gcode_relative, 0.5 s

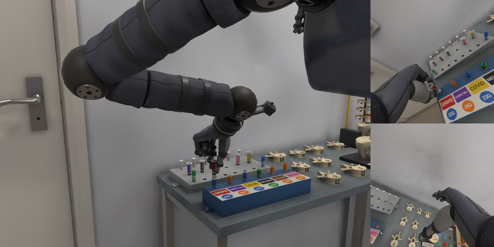R 529 -205 438, 0 0 -100, 100 0 0, 96, tips 15 -12 123, 21 106 124, 4 106 125, -13 107 122, -28 104 102. L 415 151 80, 11 1 -99, -98 -17 -11, 1, tips 15 -36 125, 16 -60 126, 7 -44 64, -10 -42 57, -22 -41 52. Camera -328 466 367, 93 -30 -21, -31 -95 -2

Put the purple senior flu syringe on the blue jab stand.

T2 G91 G1 X0.0 Y0.0 Z0.0 A0.0 B0.0 C0.0 S16.0
T2 M100 (thumb) -0.1 9.7 0.0
T2 M100 (index) -1.0 -8.0 0.1
T2 M100 (middle) 0.1 -0.1 3.4
T2 M100 (ring) 0.1 0.4 3.5
T2 M100 (little) -0.6 0.2 2.3
